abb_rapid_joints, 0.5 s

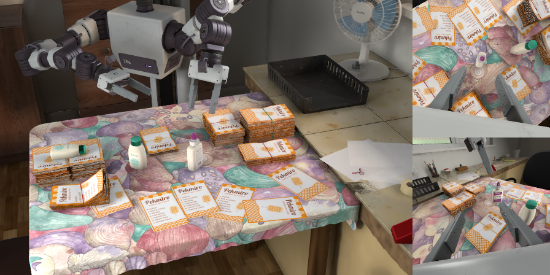R joints 83 12 -73 103 -32 -1 -103, 451 252 155, -1 96 -27, 98 6 17, 74. L joints -7 135 1 96 -48 34 -59, 493 496 177, 39 -2 -92, -3 -100 1, 61. Torso joints 450. Camera 1708 1209 902, -75 -43 -50, -49 87 -2
T_ROB_R: MoveAbsJ [83.0,12.1,-73.1,103.4,-32.1,-0.9,-103.3], vmax, fine, tool0;
T_ROB_R: g_MoveTo 74.2;
T_ROB_L: MoveAbsJ [-6.9,134.8,1.2,96.0,-48.0,34.4,-59.1], vmax, fine, tool0;
T_ROB_L: g_MoveTo 61.1;
Set_torso [450.2];

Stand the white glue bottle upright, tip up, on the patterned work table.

Stop;
